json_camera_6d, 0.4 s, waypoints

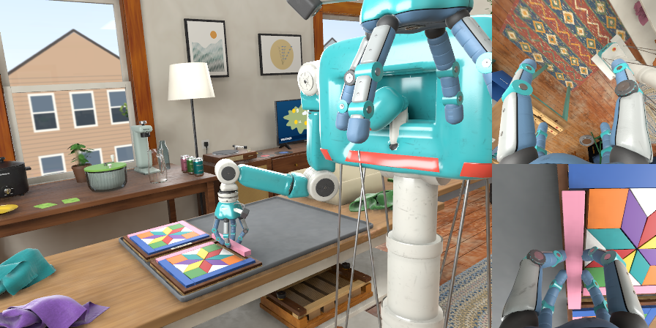R -46 232 1136, 4 99 16, -98 1 20, 32, tips 0 -22 123, 23 0 123, 0 23 122, -22 0 122. L 142 -38 322, 7 98 17, -59 -10 80, 126, tips 0 73 123, 73 0 123, 0 -73 123, -73 0 123. Base. Camera 479, -7 -98 -18
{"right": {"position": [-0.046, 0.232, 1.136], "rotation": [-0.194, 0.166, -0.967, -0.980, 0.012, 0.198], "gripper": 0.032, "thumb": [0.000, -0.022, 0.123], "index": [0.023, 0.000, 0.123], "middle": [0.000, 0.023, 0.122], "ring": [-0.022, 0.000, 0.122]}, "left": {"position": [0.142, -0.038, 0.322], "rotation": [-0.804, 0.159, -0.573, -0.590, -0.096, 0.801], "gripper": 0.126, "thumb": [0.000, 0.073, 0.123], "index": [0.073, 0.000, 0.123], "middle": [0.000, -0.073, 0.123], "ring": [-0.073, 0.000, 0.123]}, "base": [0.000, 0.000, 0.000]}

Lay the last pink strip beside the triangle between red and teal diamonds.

{"right": {"position": [-0.047, 0.240, 1.135], "rotation": [-0.194, 0.158, -0.968, -0.980, 0.020, 0.199], "gripper": 0.018, "thumb": [0.000, -0.014, 0.119], "index": [0.011, -0.002, 0.118], "middle": [0.000, 0.011, 0.118], "ring": [-0.011, -0.002, 0.118]}, "left": {"position": [0.142, -0.038, 0.322], "rotation": [-0.803, 0.159, -0.574, -0.591, -0.095, 0.801], "gripper": 0.126, "thumb": [0.000, 0.073, 0.123], "index": [0.073, 0.000, 0.123], "middle": [0.000, -0.073, 0.123], "ring": [-0.073, 0.000, 0.123]}, "base": [0.000, 0.000, 0.000]}
